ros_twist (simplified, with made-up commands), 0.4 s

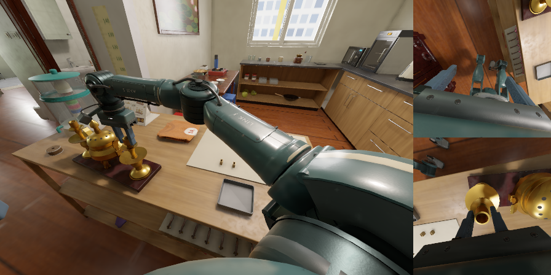R 608 -63 204, 0 0 -100, 79 61 0, 37. L 314 160 355, 0 0 -100, 0 -100 0, 110. Base. Head -37 36. Camera 99 -53 519, 65 -49 -59, -60 -80 0

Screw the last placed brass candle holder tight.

right_twist: {linear: {x: 0.000, y: 0.000, z: -0.004}, angular: {x: 0.00, y: 0.00, z: -1.79}}
right_gripper: {position: 0.023}
left_twist: {linear: {x: 0.000, y: 0.000, z: 0.000}, angular: {x: 0.00, y: 0.00, z: 0.00}}
left_gripper: {position: 0.110}
cmd_vel: {linear: {x: 0.000, y: 0.000}, angular: {z: 0.000}}
head: {pan: 0.00, tilt: 0.00}
